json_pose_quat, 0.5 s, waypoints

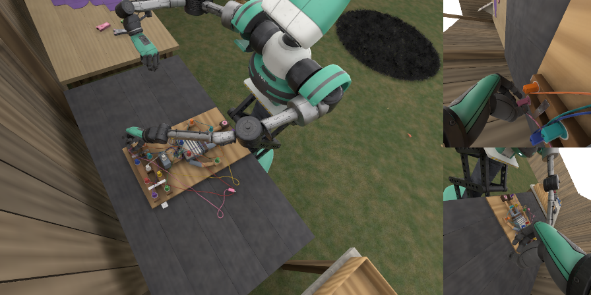R 452 -345 225, 19 8 -98, -39 92 0, 11, tips 22 31 124, 21 63 126, 5 50 120, -9 33 67, -20 34 60. L 683 -128 50, 71 2 -70, -2 100 0, 7, tips 22 -27 125, 21 -60 126, 5 -38 114, -9 -33 67, -20 -34 60. Base. Camera 671 409 928, -34 -33 -88, -83 55 12
{"right": {"position": [0.452, -0.345, 0.225], "rotation": [0.102, -0.197, 0.975, 0.021], "gripper": 0.011, "thumb": [0.022, 0.031, 0.124], "index": [0.021, 0.063, 0.126], "middle": [0.005, 0.050, 0.120], "ring": [-0.009, 0.033, 0.067], "little": [-0.020, 0.034, 0.060]}, "left": {"position": [0.683, -0.128, 0.050], "rotation": [0.386, -0.010, 0.923, 0.005], "gripper": 0.007, "thumb": [0.022, -0.027, 0.125], "index": [0.021, -0.060, 0.126], "middle": [0.005, -0.038, 0.114], "ring": [-0.009, -0.033, 0.067], "little": [-0.020, -0.034, 0.060]}, "base": [0.000, 0.000, 0.000]}

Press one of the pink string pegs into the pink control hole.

{"right": {"position": [0.454, -0.345, 0.224], "rotation": [0.101, -0.197, 0.975, 0.022], "little": [-0.019, 0.034, 0.060]}, "left": {"position": [0.682, -0.127, 0.032], "rotation": [0.379, -0.009, 0.925, 0.008], "gripper": 0.016, "thumb": [0.022, -0.028, 0.125], "middle": [0.004, -0.058, 0.122], "ring": [-0.009, -0.033, 0.068], "little": [-0.019, -0.035, 0.060]}}
